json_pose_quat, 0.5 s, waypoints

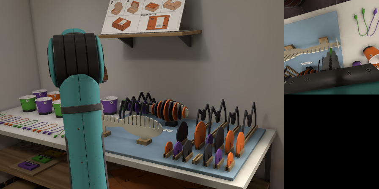R 564 476 163, 26 0 -96, -3 100 -1, 4. Camera -346 -433 475, 80 56 -22, 56 -83 -6
{"arm": {"position": [0.564, 0.476, 0.163], "rotation": [0.133, -0.014, 0.991, -0.003], "gripper": 0.004}}

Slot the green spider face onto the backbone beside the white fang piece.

{"arm": {"position": [0.562, 0.485, 0.149], "rotation": [0.133, -0.013, 0.991, 0.000], "gripper": 0.000}}
